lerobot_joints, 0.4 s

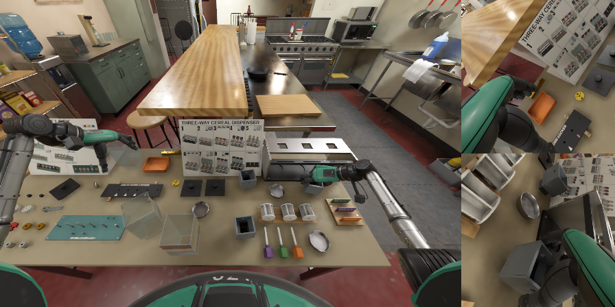R joints 19 34 -2 59 74 -69 -109, 498 -394 867, 33 -8 -94, 23 97 0, 80, tips 15 -1 124, 24 94 126, 6 94 125, -10 40 66, -21 39 59. L joints 9 42 15 106 59 -86 -23, 455 386 1091, 1 1 -100, -90 43 0, 96, tips 15 12 123, 21 -106 124, 4 -106 125, -13 -107 122, -28 -104 102. Torso joints 422. Base. Head 0 45. Camera 84 0 1484, 70 0 -71, 0 -100 0
{"right_j1.pos": 19.0, "right_j2.pos": 34.0, "right_j3.pos": -2.1, "right_j4.pos": 59.5, "right_j5.pos": 73.5, "right_j6.pos": -69.4, "right_j7.pos": -109.1, "right_grip.pos": 83, "right_thumb_x.pos": 15.2, "right_thumb_y.pos": -0.5, "right_thumb_z.pos": 124.4, "right_index_x.pos": 23.8, "right_index_y.pos": 94.2, "right_index_z.pos": 125.6, "right_middle_x.pos": 6.4, "right_middle_y.pos": 94.4, "right_middle_z.pos": 125.3, "right_ring_x.pos": -10.1, "right_ring_y.pos": 40.3, "right_ring_z.pos": 66.5, "right_little_x.pos": -21.3, "right_little_y.pos": 38.8, "right_little_z.pos": 59.2, "left_j1.pos": 8.5, "left_j2.pos": 41.8, "left_j3.pos": 15.0, "left_j4.pos": 105.7, "left_j5.pos": 58.9, "left_j6.pos": -85.5, "left_j7.pos": -22.8, "left_grip.pos": 100, "left_thumb_x.pos": 15.1, "left_thumb_y.pos": 12.0, "left_thumb_z.pos": 123.1, "left_index_x.pos": 21.1, "left_index_y.pos": -105.7, "left_index_z.pos": 124.2, "left_middle_x.pos": 4.0, "left_middle_y.pos": -106.2, "left_middle_z.pos": 125.3, "left_ring_x.pos": -12.5, "left_ring_y.pos": -106.9, "left_ring_z.pos": 121.6, "left_little_x.pos": -28.1, "left_little_y.pos": -104.4, "left_little_z.pos": 102.2, "t1.pos": 421.7, "forward.pos": 0.0, "left.pos": 0.0, "turn_left.pos": 0.0, "pan.pos": -0.1, "tilt.pos": 44.9}

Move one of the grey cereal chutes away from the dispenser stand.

{"right_j1.pos": 19.1, "right_j2.pos": 33.9, "right_j3.pos": -2.2, "right_j4.pos": 59.4, "right_j5.pos": 73.5, "right_j6.pos": -69.3, "right_j7.pos": -109.1, "right_grip.pos": 65, "right_thumb_x.pos": 15.2, "right_thumb_y.pos": 9.8, "right_thumb_z.pos": 124.4, "right_index_x.pos": 23.7, "right_index_y.pos": 85.0, "right_index_z.pos": 125.6, "right_middle_x.pos": 6.3, "right_middle_y.pos": 84.1, "right_middle_z.pos": 125.3, "right_ring_x.pos": -10.1, "right_ring_y.pos": 40.4, "right_ring_z.pos": 66.7, "right_little_x.pos": -21.1, "right_little_y.pos": 38.8, "right_little_z.pos": 59.1, "left_j1.pos": 8.6, "left_j2.pos": 41.8, "left_j3.pos": 15.0, "left_j4.pos": 105.7, "left_j5.pos": 58.9, "left_j6.pos": -85.5, "left_j7.pos": -22.8, "left_grip.pos": 100, "left_thumb_x.pos": 15.1, "left_thumb_y.pos": 12.0, "left_thumb_z.pos": 123.1, "left_index_x.pos": 21.1, "left_index_y.pos": -105.7, "left_index_z.pos": 124.2, "left_middle_x.pos": 4.0, "left_middle_y.pos": -106.2, "left_middle_z.pos": 125.3, "left_ring_x.pos": -12.5, "left_ring_y.pos": -106.9, "left_ring_z.pos": 121.6, "left_little_x.pos": -28.1, "left_little_y.pos": -104.4, "left_little_z.pos": 102.2, "t1.pos": 421.7, "forward.pos": 0.0, "left.pos": 0.1, "turn_left.pos": 0.0, "pan.pos": -0.1, "tilt.pos": 44.9}
